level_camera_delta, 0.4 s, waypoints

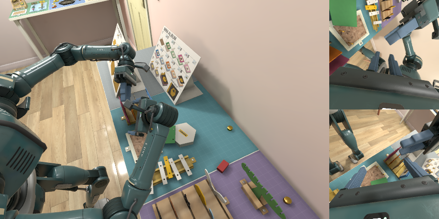R -156 518 422, -61 62 49, 16 -51 84, 107. L -192 494 494, -1 49 -87, -17 -86 -48, 26. Base. Camera 711, -5 75 66, 100 7 0

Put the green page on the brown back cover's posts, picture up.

R516516494489502485500 L500491524504520473500 B500500500
